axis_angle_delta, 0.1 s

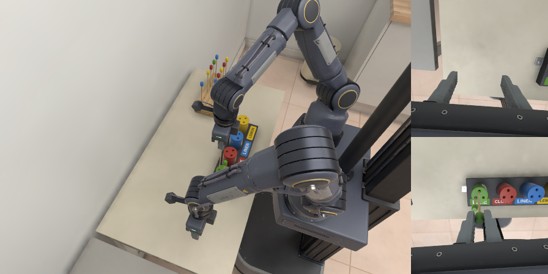R 375 109 268, -1 0 -100, 7 -100 0, 14. L 360 344 147, 0 0 -100, 0 -100 0, 70. Base. Camera 252 635 1023, 19 -56 -80, -94 -35 2

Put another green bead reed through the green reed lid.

right position: 0.0 0.0 -2.5; gripper: 1.0
left position: 0.0 0.0 0.0
base: 0.0 0.0 0.0
